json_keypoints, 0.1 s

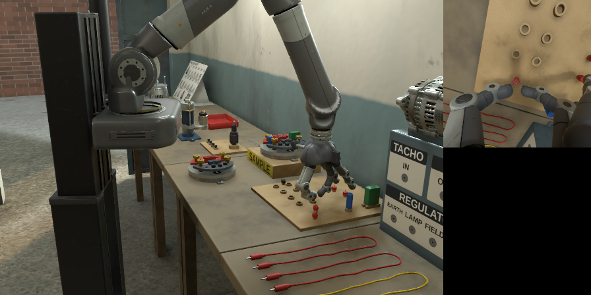R 558 19 857, 0 0 -100, 81 59 0, 14, tips 0 -20 158, 30 124 157, 0 17 160, -30 124 157. Base. Camera 256 -1108 1353, 2 96 -29, 100 -3 -1
{"arm": {"points": [558.4, 18.7, 977.2, 544.5, 8.9, 857.2, 571.9, 28.8, 857.2], "thumb": [0.0, -19.9, 157.9], "index": [30.3, 124.4, 156.7], "middle": [0.0, 17.2, 160.0], "ring": [-30.3, 124.2, 157.0]}, "base": [0.0, 0.0, 0.000]}

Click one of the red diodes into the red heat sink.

{"arm": {"points": [557.4, 19.1, 971.1, 543.6, 9.3, 851.1, 571.0, 29.1, 851.1], "thumb": [0.0, -19.8, 157.9], "index": [30.3, 123.9, 157.3], "middle": [0.0, 17.2, 159.6], "ring": [-30.3, 123.5, 157.8]}, "base": [-0.1, 0.0, 0.001]}
